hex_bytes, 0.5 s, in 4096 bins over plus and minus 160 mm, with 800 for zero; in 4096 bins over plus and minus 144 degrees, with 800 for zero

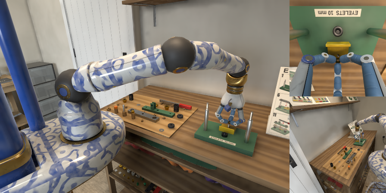R 350 413 659, 2 100 4, -39 -3 92, 12, tips 0 -14 133, 12 7 133, -12 7 132. Base. Camera 464, -2 38 93, 100 6 0

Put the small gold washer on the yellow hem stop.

7F2805842800800800FFF800800800800800800800800800800800800
